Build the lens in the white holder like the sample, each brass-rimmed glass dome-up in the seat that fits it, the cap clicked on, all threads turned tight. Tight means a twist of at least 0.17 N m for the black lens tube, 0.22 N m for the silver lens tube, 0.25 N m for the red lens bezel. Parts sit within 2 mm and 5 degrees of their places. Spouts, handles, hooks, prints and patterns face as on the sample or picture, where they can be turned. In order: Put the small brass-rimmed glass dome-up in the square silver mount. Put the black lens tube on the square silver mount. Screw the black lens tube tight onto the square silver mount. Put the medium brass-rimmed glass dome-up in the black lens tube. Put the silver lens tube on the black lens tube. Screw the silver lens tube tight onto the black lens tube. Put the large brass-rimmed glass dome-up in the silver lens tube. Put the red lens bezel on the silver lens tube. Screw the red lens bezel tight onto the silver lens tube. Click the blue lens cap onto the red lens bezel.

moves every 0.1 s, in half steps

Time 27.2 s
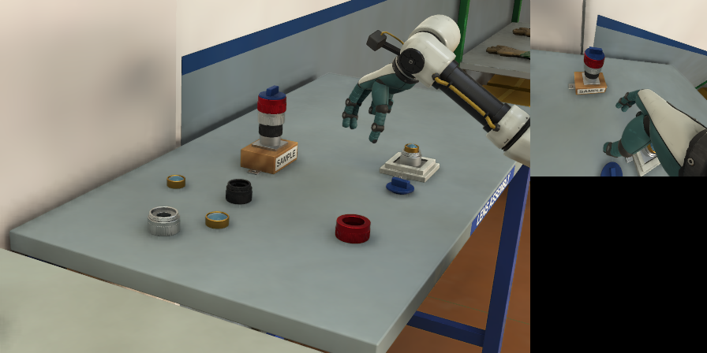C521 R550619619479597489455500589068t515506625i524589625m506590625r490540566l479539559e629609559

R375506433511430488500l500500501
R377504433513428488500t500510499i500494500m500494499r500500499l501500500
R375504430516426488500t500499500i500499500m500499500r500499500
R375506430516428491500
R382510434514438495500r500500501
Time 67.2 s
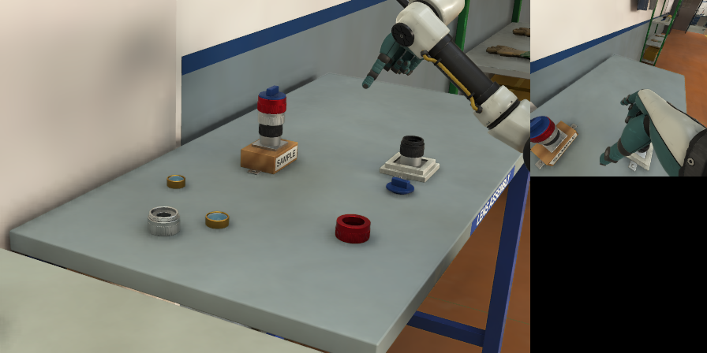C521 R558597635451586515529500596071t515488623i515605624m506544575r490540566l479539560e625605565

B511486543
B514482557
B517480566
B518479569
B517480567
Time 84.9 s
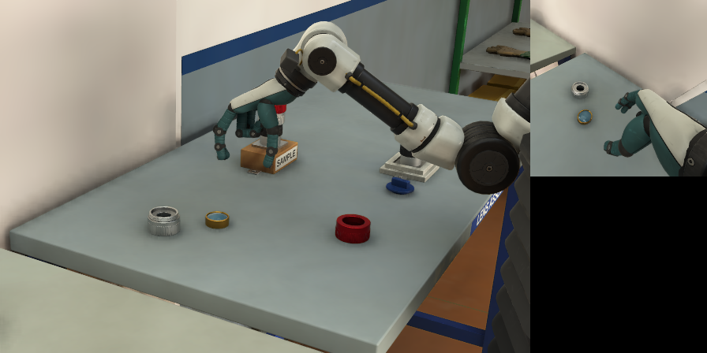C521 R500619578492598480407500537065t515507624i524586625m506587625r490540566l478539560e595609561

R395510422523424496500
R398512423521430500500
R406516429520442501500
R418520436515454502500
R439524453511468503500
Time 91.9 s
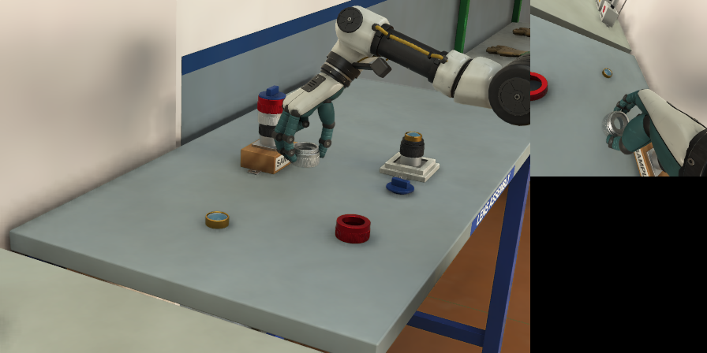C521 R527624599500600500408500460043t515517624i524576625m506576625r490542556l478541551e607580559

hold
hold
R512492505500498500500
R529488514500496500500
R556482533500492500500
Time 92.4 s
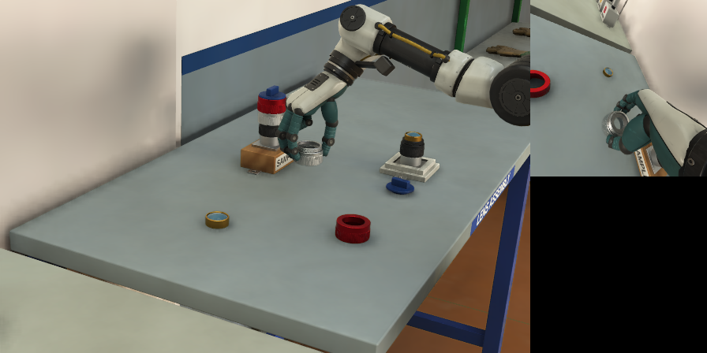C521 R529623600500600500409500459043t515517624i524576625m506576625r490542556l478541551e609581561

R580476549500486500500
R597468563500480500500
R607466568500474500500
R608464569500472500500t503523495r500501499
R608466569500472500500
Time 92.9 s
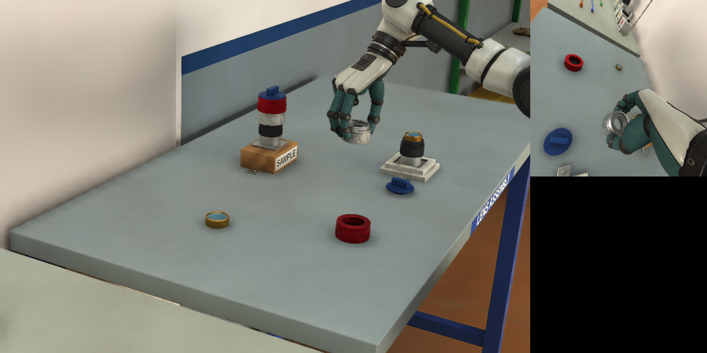C521 R553617617500600500418500443043t515517624i524576625m506576625r490542556l478541551e623582575

R608466569500472500500
R607468568500476500500
R597480560501480499500
R578496548500486497500
R547514525499492499500
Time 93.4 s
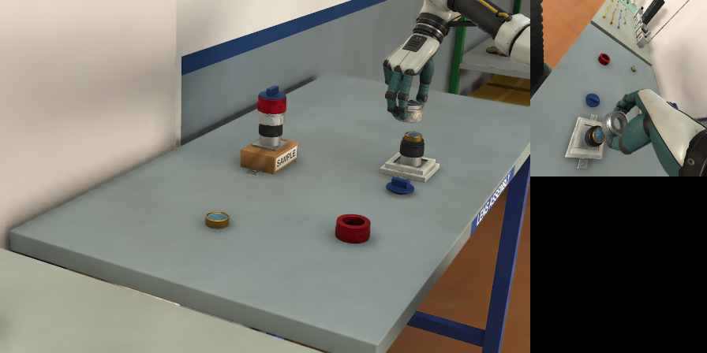C521 R577612633499600500430500428043t516517624i524576625m506576625r490543556l478541551e633573587

R519522507
R504520496
R502508496501500499500
hold
R502496496
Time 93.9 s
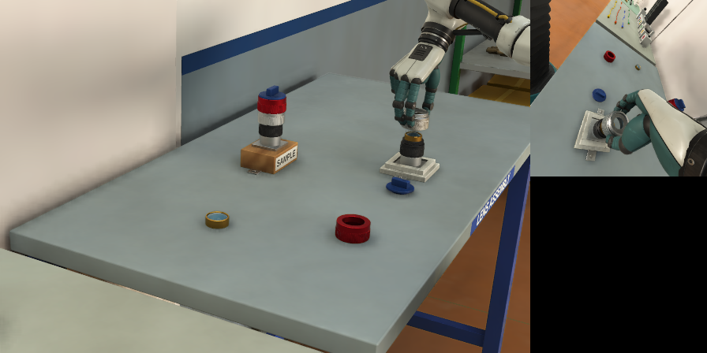C521 R581616636500600500432500427043t516517624i524576625m506576625r490543556l478541551e634572587

hold
hold
hold
Rt500523495
R500494494
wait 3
R503502494
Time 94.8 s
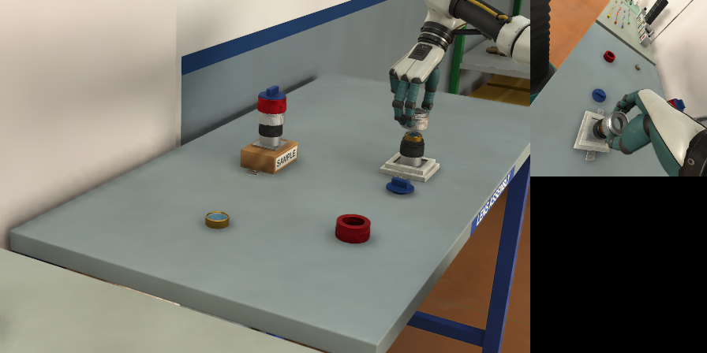C521 R581616635500600500432500427043t515517624i524575625m506576625r490543556l478541551e634572587

R502508493
R503514494
R502516496
R502516496
R502512496
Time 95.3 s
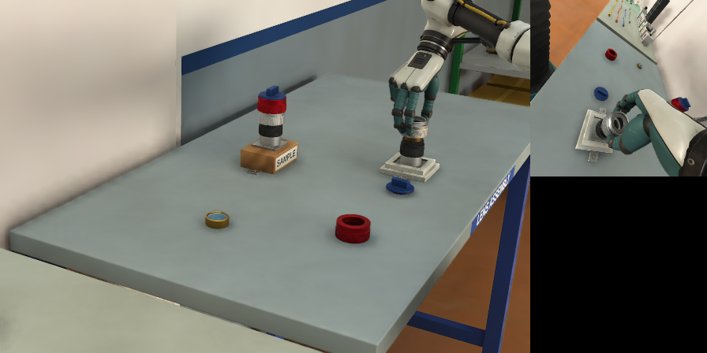C521 R581621635500600500432500427043t515517624i524575625m506576625r490543556l478541551e633573587

R502510496
R502510496
R502508496
R502504496
hold
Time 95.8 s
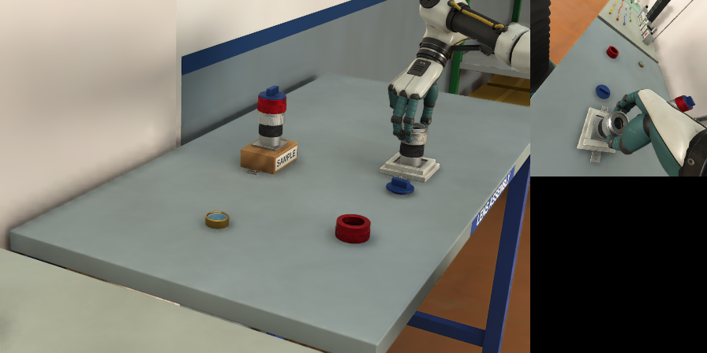C521 R581624635500600500432500427043t515517624i524575625m506576625r490543556l478541551e633573586

hold
R502500496500522500500t503534490i498483496m499483495r499500500
R502500496500546500500t504540487i498480495m499480494
R504500496500568500500t504541485i498479494m499479493
R502498496500580500500t504540486i498479495
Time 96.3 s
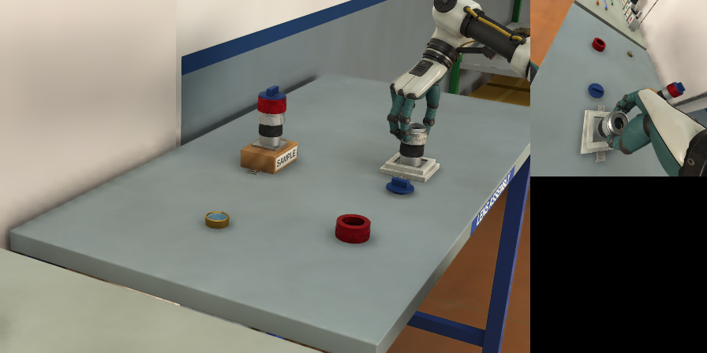C521 R581624635500600500415500448042t515518624i524575625m506576625r490543556l478541551e643583585

R502498496500590500500t504538487i498480495m500480494
R502498496500594500500t504534490i498482496m500482495
R502498496500596500500t503528492i498485497m500485496
R502500496500600500500t503524494i498487498m499487497
R502500496501604499500t502520496i498489499m499489498
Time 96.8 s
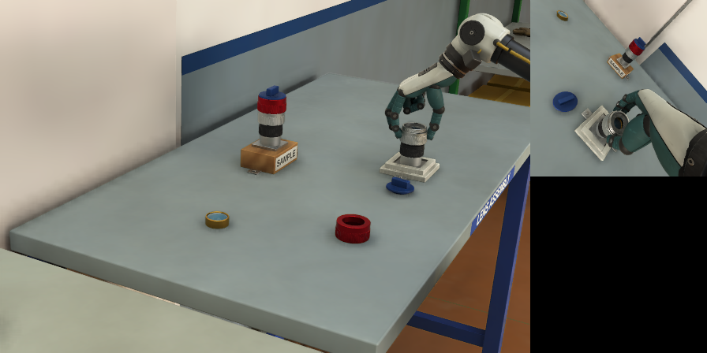C521 R581624635500600500404500528043t515518624i525575625m506576626r489543556l478541551e660596578

R502498496501606499500t502520496i498489498
R502500496501608499500m500488497
R502500496500610500500t502521496
R502498496500610500500t503527494i498485497m500485496
R503498497500610497500t504533491i498483496m499483495
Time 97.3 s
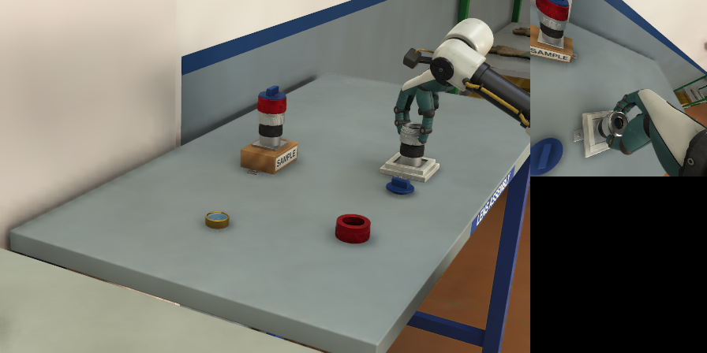C521 R581624635499600500467500594043t515517624i524575626m506576626r489543556l478541551e645605563

R502498496500610497500t504534490i498482496m499482495
R502498496500610497500t503533490m499483495
R502498496499610499500i498483496
R502498496499608499500t502532491m500484495
R502498496499598499500t502530492i498484497
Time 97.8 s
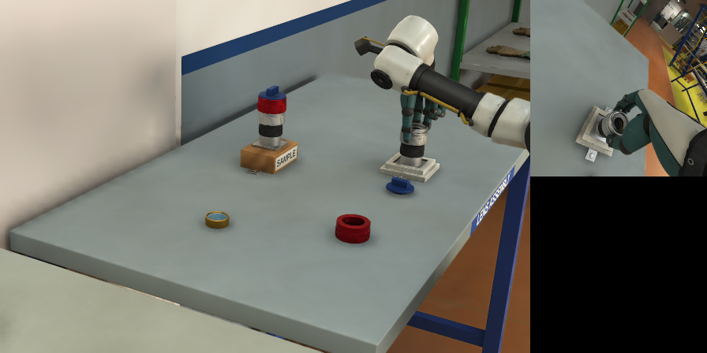C521 R581624635500600500560500580043t516518624i524575625m506576626r489543556l478541551e622595560

R503498494500572500500t502528493i498485497m500485496
R503498494500542500500t502527493i498486497m500486496
R503498494500520500500t501525494i498487497m499487496
R502498496t501524495
Rt501525494
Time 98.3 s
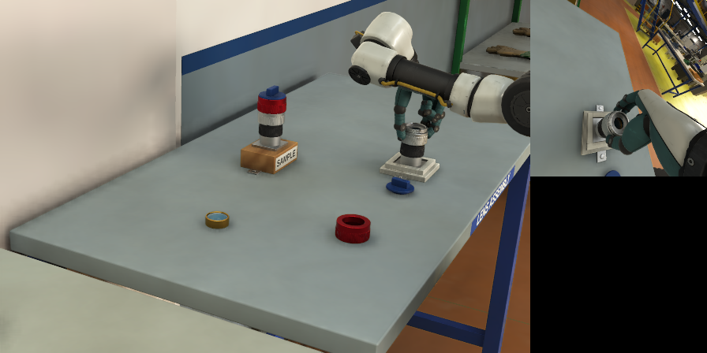C521 R581624635500600500585500553043t516517624i524575625m506575626r489543556l478541551e614585563

Rt501527493
Rt501525494m500488497
R500496494500498500500t500511498i499494499m500494499
R502494496500496500500t500499500i500501500m500501500
R500494497500490500500t500497500i500502500m500502500
R500494497500484500500t500496500i500504500m500504500
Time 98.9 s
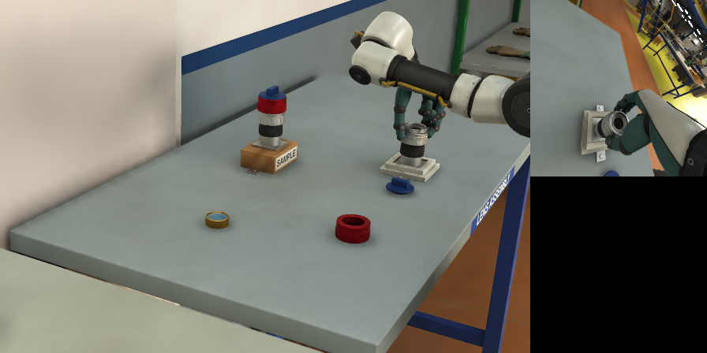C521 R581624635500600500583500555047t517515624i524577625m506577626r489543556l478541551e615586563

R499494499500458500500t499494500i500506500m500506500r500499502l500499502
R499496499499426501500t499497500m500504500r500498506l500499503
R501496499500402500500t499499500i500501500r500500505l501497504
R503496497501392501500t499501500r500500503l501499505
R503496497501392501500r500500502
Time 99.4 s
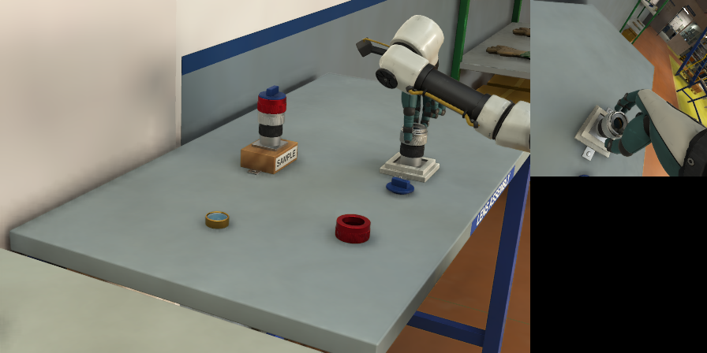C521 R581623635500600499533500595056t516511624i524582625m506582626r490542561l478539556e628600559

R500496497500392500500r500500502l500501503
R500496497500390500500t500501500r500500502l500500502
R500496497500390500500r500500502
R501496499501392501500
R501496499499392501500r500499501
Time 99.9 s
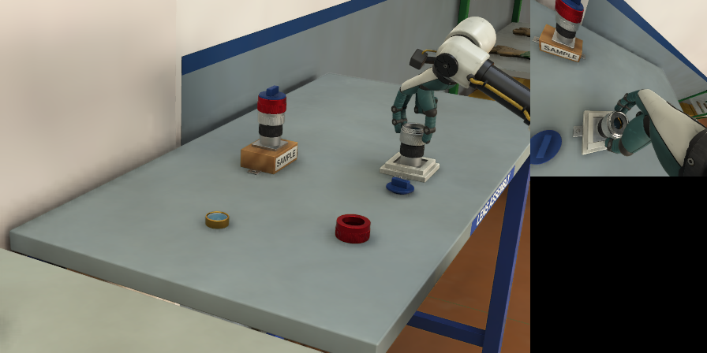C521 R581624635501600501440500580055t515512624i524582625m506582626r490541564l478539559e652604567

R500496497499392501500r500499501
R500494497499394501500
R500494500499398501500r500500501
R500494500499400501500
R500496500499404501500
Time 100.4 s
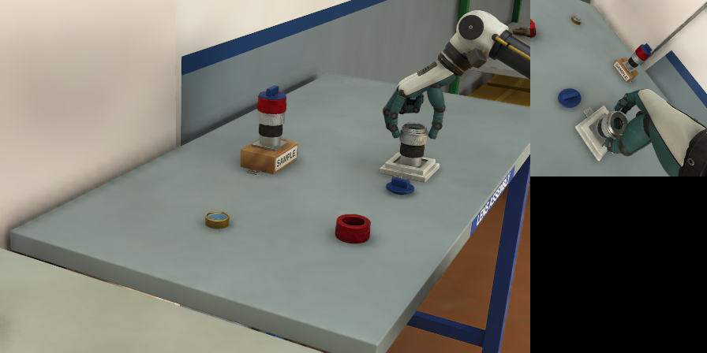C521 R581624635501600501400501499055t515512624i524582625m506582626r490541566l478539559e657593581

R501496499499408501500
R501496499499412501500
R500494497500422500500
R499494496500436500500t500504500i500496500m500496499
R502494493500458500500t500503500i500499500m500498499l501500500
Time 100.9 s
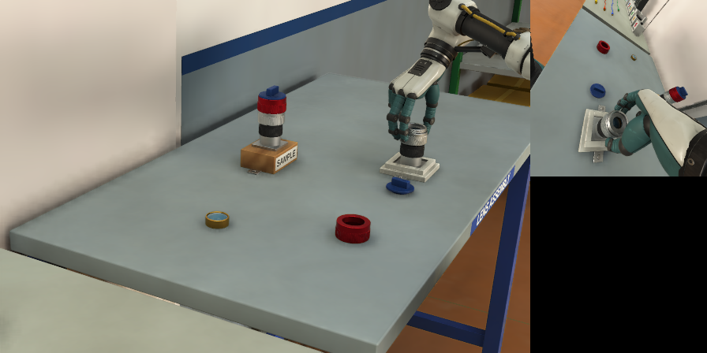C521 R580624636500600500426500433053t515513624i524580625m506581626r490541566l478539559e636576586

Rt501516498i499492499m500492498r500500499l501500499
R504498496501508499500t499500500i500495500m501496500r500499500l501500500
R503500497501528499500i500499500m500496501
R503502497501550499500t501516497i499494499m500495499r500500499
R503500497500568500500t503535491i498485497m499487496r500500497l500500498
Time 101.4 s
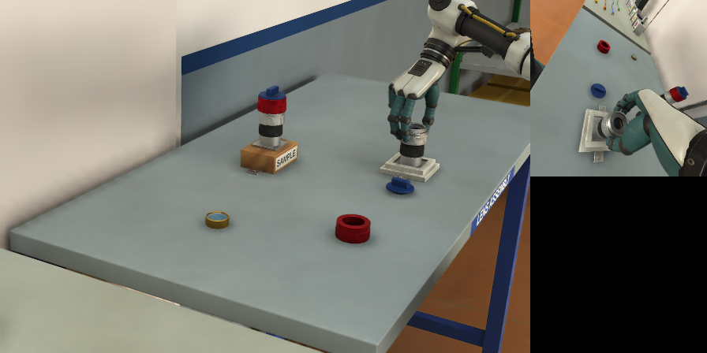C521 R581624635501600500419501441045t514516624i524576625m506576625r490540565l479539559e640581585

R502498496500578500500t505546483i498477494m499479492
R500498497501588501500r500500497l501500497
R499498496501594501500t506544483i497475494m500477492r500500497
R499498496501598501500l501501498
R499498496500600500500t506542485i497477495m500478493r500500497l500500498
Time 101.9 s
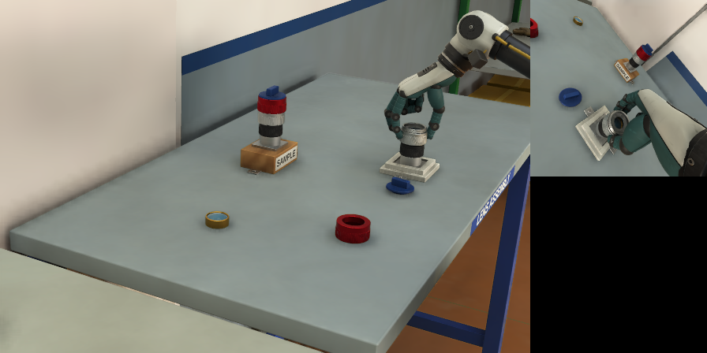C521 R581624635501600500401500515042t513519624i524575625m505576625r490540561l479539555e659595579

R500498497500602500500t505539487i497479495m500481494l500500498
R500498497500606500500t505535489i498481496m500483495r500501497l500500498
R500498497501610499500t505531491i498484497m501486496l500501498
R500498497501612499500t504528493i498485497r500501498l500501498
R500498497501610499500t504526494i498486497m500487496r500501499
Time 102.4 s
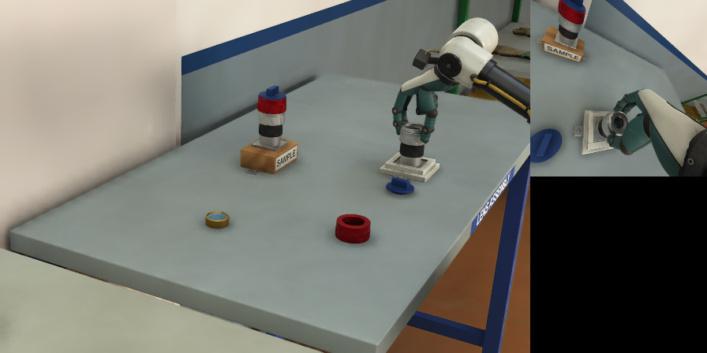C521 R581624635499600499454500589043t514518624i525576625m506576625r490541557l478540552e649605565

R500498497500612497500t504525494r500501499l500501499
R500498497500610497500r500501499
R499498496500610497500t504530492i497484497m500486496r499501499
R499498496500610497500t504536489i497482496m500483495r499502499
R500498497500610497500t504539487i497480495m500482494
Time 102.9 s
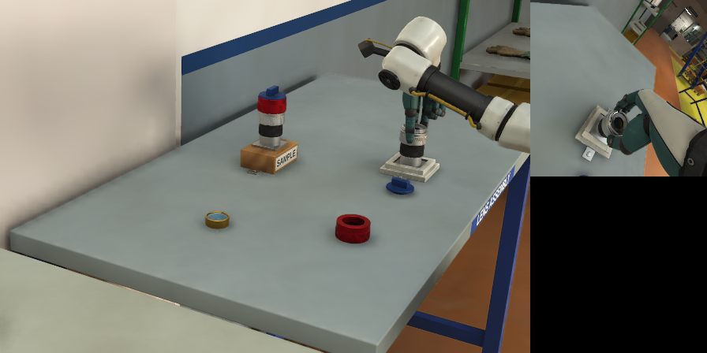C521 R581624635499600500549501587043t514518624i524576625m506575625r490542556l478541551e625597559

R502496496500592497500
R502496496499560499500t505539487
R502496496499534499500t505538487
Rt505537488
Rt505536489i498481496m500483495
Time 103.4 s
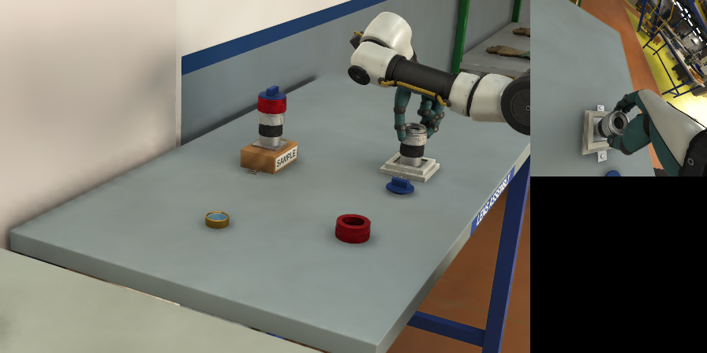C521 R581624635500600500585500553042t514518624i524575625m506575625r490543556l478541551e614585563

Rt505535490i498482496m500484495
Rt504533490
Rt504532491i497483496m500485496
Rt504531491
Ri498484497m500486496
R500498497t503531492
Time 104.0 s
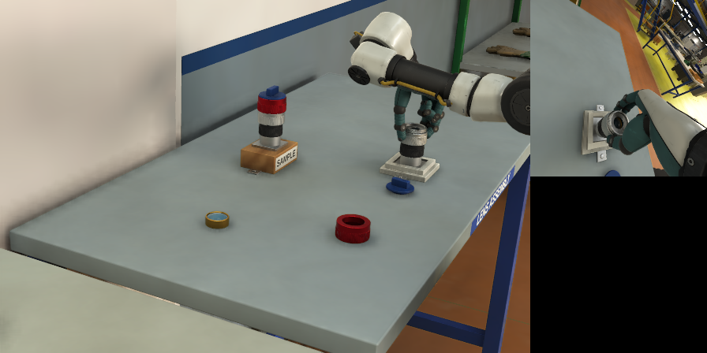C521 R581624635500600500585500553043t515518624i524576625m506576625r490543556l478541551e614585563

hold
hold
R500496497500498500500t502522495i498488498m500490497
R500494497500496500500t500506499i499497499m500497499
R501492499501492501500t500499500i500501500m500501500
R500492497501480501500t500497500i500503500m500503500
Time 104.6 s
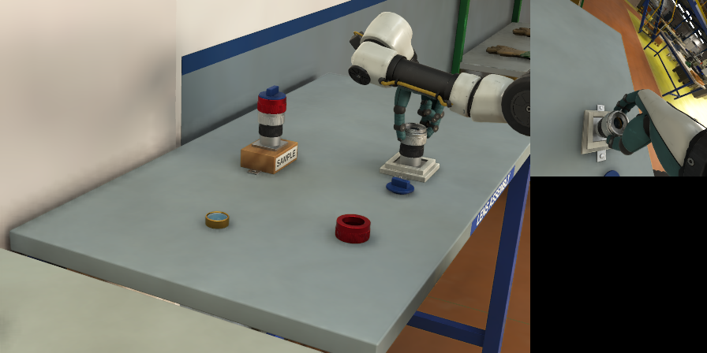C521 R580624635500600500583500556045t515516624i524577625m506577625r490543556l478541551e615586563

R501494499500448500500t500494500i500505500m500505500
R502496496500418500500t500493500i500506500m500507500r500499502l500499504
R503496497500400500500t500497500i500503500r500498506l500499503
R503496497500394500500i499500500m500501500r500499504l501498506
R501496499500390500500t500502500m500498500r500499506l501499504
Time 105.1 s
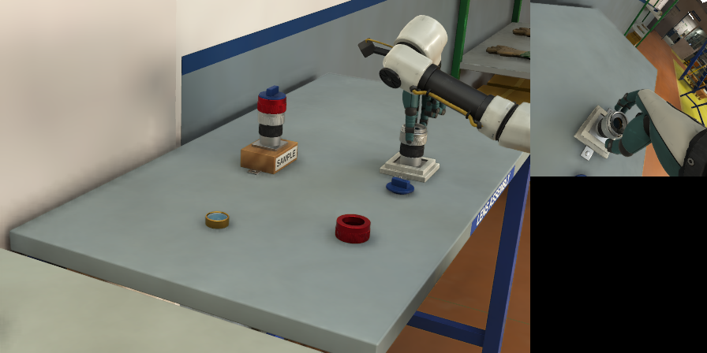C521 R581624635500600499527501596058t515510624i524582625m506584625r490541560l478540555e629601559

R500496497501390501500r500499505l500500503
R500496497501392501500r500498503l500500502
R500496497500392500500r500500502
R500496497500392500500r500500501l501500501
R500496497499392501500l501500501
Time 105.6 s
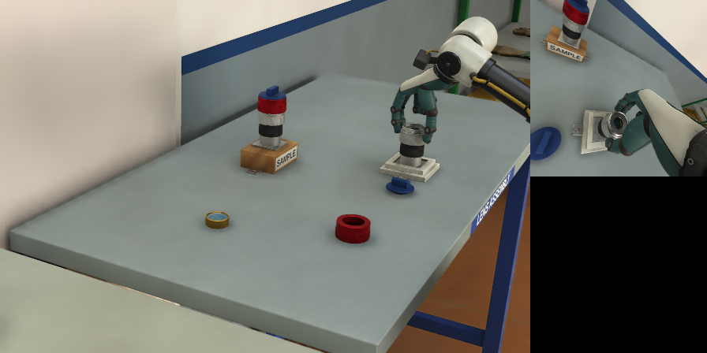C521 R581624635501600500443500582055t515512624i524582625m506582625r490540565l478539559e653604568

R501496499499394501500
R501496499499396501500
R501494499499398501500
R501496499499400501500
R500496500499404501500
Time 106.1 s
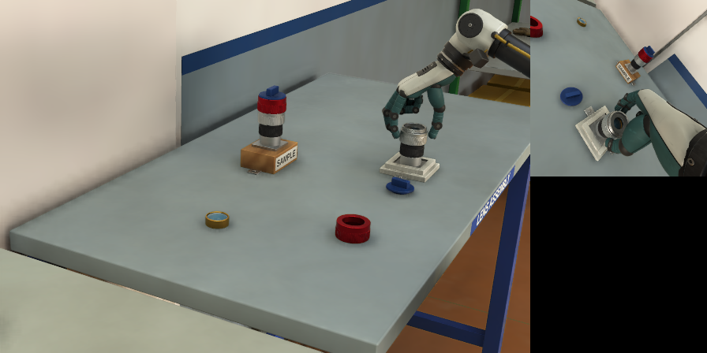C521 R581624635501600501400501494055t515512624i524582625m506582625r490540566l479539560e657592581

R500496500499408501500
R500494497500416500500
R500494494500428500500
R502494496500442500500t500507500i500493500m500493500
R502494496500464500500t500505500i500497500m500497500
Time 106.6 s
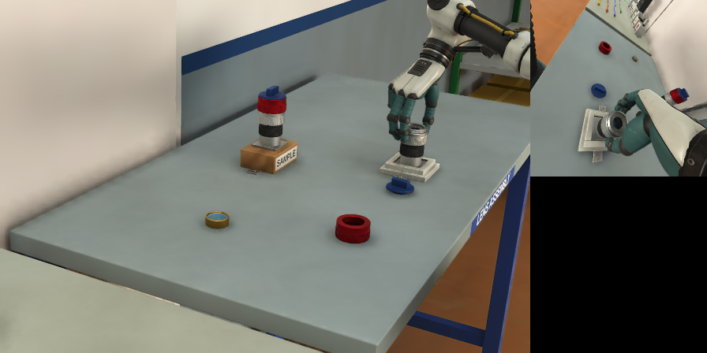C521 R580624635500600500424500435054t515512624i524581625m506582625r490540566l479539560e636576586

R503496494500488500500t501521497i499490499m500491498r500500498l500500498
R503498494501514499500t500499500i500495500m500495500r501500500l500499500
R502500496501536499500t500504500i500497500m500498500
R503500497501556499500t502522495i499490498m500490497r500500499l501500499
R503500497500570500500t504541487i498483496m499483494r499500497l501501497
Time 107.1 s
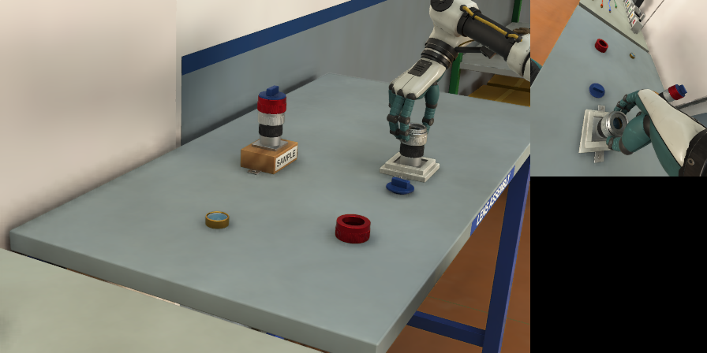C521 R580624635500600500417501444045t514516624i524576625m506576625r491540565l479539559e641581585

R503500497500578500500t506546482i498478494m499479492
R500500497500588500500r500500497l501500497
R499498496501596501500t506545482i497476493m500477492r500500497l500500498
R499498496501600501500t506544483i497476494l500500498
R499498496501602501500t506540486i497479495m500480494r500501497l500501498
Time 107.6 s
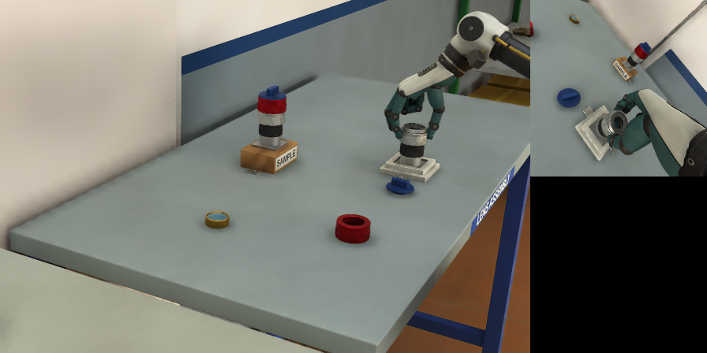C521 R581624635501600500402501518042t514518624i524576625m505576625r490540560l479539555e659595579

R499498496500606500500t505536488i498481496m500482495l500501498
R500500497500608500500t505532491i498483497m500484496r500501497l500501498
R499500499500610500500t505529492i498484497m500485496l500501498
R499498499501612499500t505527493i498485497m500486496r500501498
R500500497501612499500t504526494i498486498m500487497l500501499
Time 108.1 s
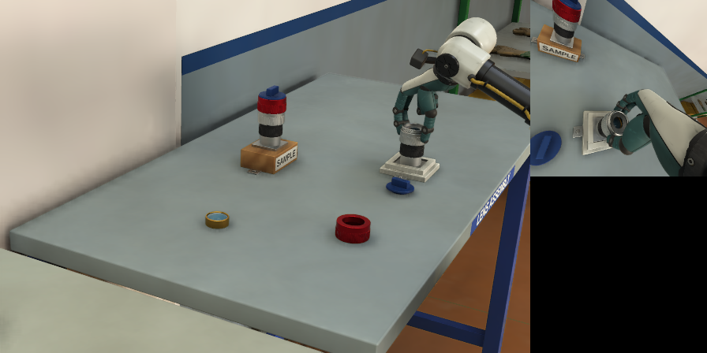C521 R581624635500600499458501591043t515518624i524576625m506576625r490541557l478541551e647605564

R497500497501612499500t503528493i498485497r500501499
R497498497501612499500t504531492i498484497m500485496r499502499
R500498497501612499500t504533490i498483496
R500498497501610499500t505534490m500484495
R500498497501606499500t505535489i498482496
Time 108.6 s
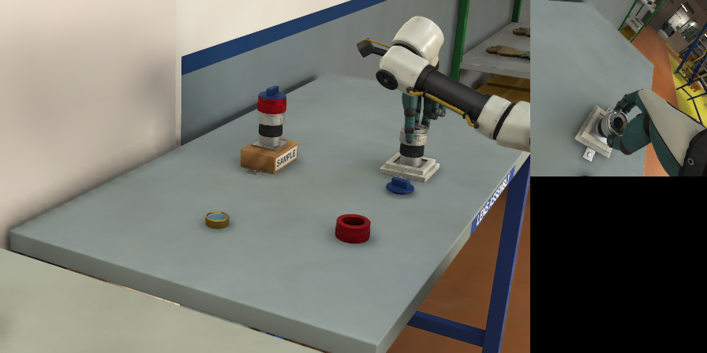C521 R581624635500600500552500586043t515518624i524575625m505575625r490543556l478542551e624597559

R500498497500586500500t505536489m500483495
R500498497500558500500i497482496
R500498497500530500500
Rt506534490i497483496m500484495
hold
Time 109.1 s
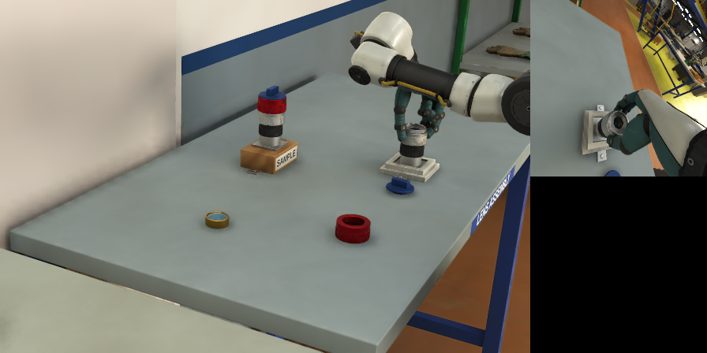C521 R581624635500600500584500554043t515518624i524576625m505575625r489543556l478542551e614585563

hold
R500496497t503523495i499489498m501490497
R500494497500496500500t500505500i500497500m500498500
R500492497500490500500t499498500i500501500m500501500
R500494497500480500500t500497500i500503500m500503500
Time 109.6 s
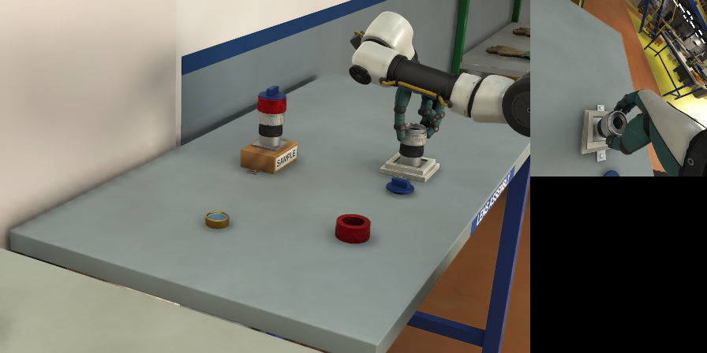C521 R581624635500600499583500556046t515515625i524577626m505576625r489543556l478542551e615586563

R500494497500450500500t500493500i500506500m500506500r500499501l500500501
R501496499500418500500i500506500m501507500r500498504l501498504
R503496497501398501500t500498500i500502500m501503500r500499503l500499503
R503496497501394501500m501500500r500499506l501498505
R503496497500392500500t500502500l500500503
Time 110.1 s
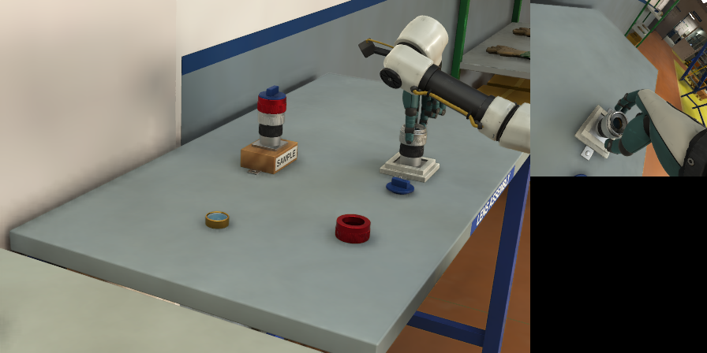C521 R581624635500600499527501596057t515510625i524582626m506583625r490541560l478540555e630601559

R501496499500392500500m500499500r500500504l500500503
R500496497501390501500r500500502l501500502
R500496497501390501500r500500502
R500496497500390500500
R500496497499392501500r500499501l500500501
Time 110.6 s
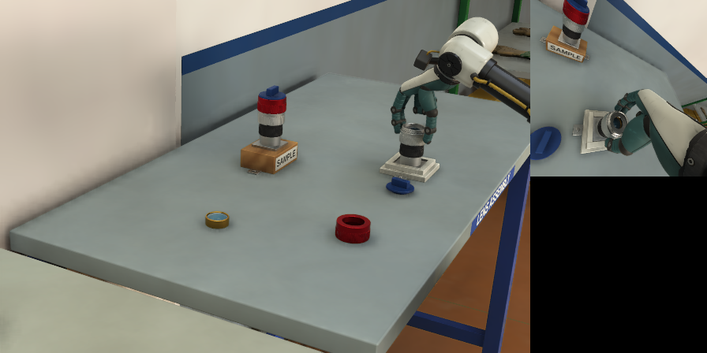C521 R581624635501600500435500576055t515511625i524582626m506582625r490541565l479540558e653604568

R500496497499394501500r500499501
R501496499499396501500
R500494500499398501500
R500494500499400501500
R500494500499406501500
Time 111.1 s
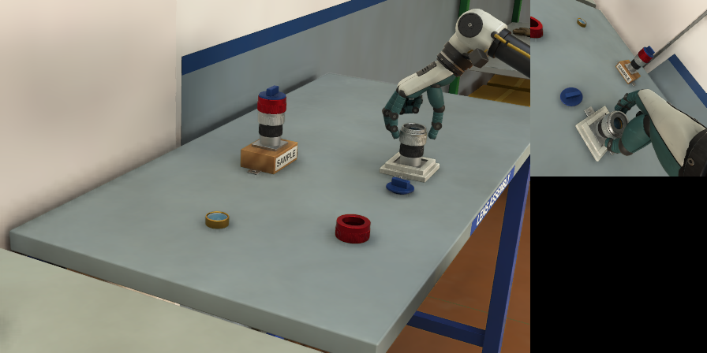C521 R581624635501600500400501494055t515511625i524582626m506582625r490540566l478540559e657592581

R501496499500408500500
R500496497500414500500
R499496496500426500500
R502494496500442500500t500506500i500493500m500493500
R503494494500464500500t500504500i500498500m500497500
